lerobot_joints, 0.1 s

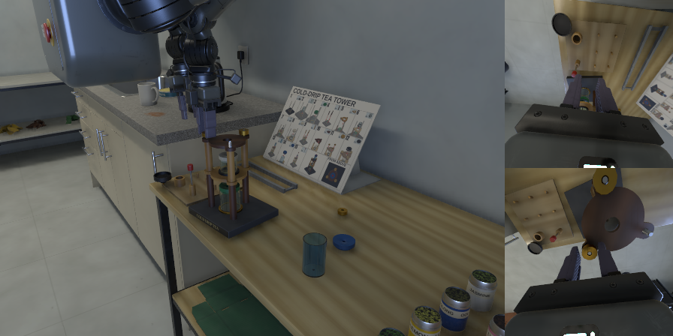R joints 112 -6 -115 124 -56 4 39, 250 35 1010, 0 0 -100, -3 -100 0, 34. L joints 108 64 -124 141 -63 -5 67, 294 236 1006, -1 -17 -98, 100 -9 0, 28. Torso joints 498. Base. Camera -192 -880 1312, 50 78 -38, 84 -55 -2
{"right_j1.pos": 111.6, "right_j2.pos": -6.4, "right_j3.pos": -114.5, "right_j4.pos": 124.4, "right_j5.pos": -56.2, "right_j6.pos": 3.7, "right_j7.pos": 38.6, "right_grip.pos": 36, "left_j1.pos": 108.0, "left_j2.pos": 64.3, "left_j3.pos": -124.3, "left_j4.pos": 140.8, "left_j5.pos": -63.1, "left_j6.pos": -5.0, "left_j7.pos": 66.8, "left_grip.pos": 30, "t1.pos": 498.2, "forward.pos": 0.0, "left.pos": 0.0, "turn_left.pos": 0.0}

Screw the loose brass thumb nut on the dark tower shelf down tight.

{"right_j1.pos": 113.7, "right_j2.pos": -7.3, "right_j3.pos": -115.8, "right_j4.pos": 124.7, "right_j5.pos": -53.7, "right_j6.pos": 4.4, "right_j7.pos": 11.8, "right_grip.pos": 36, "left_j1.pos": 108.0, "left_j2.pos": 64.3, "left_j3.pos": -124.3, "left_j4.pos": 140.8, "left_j5.pos": -63.1, "left_j6.pos": -5.0, "left_j7.pos": 66.8, "left_grip.pos": 30, "t1.pos": 498.4, "forward.pos": 0.1, "left.pos": 0.0, "turn_left.pos": 0.0}
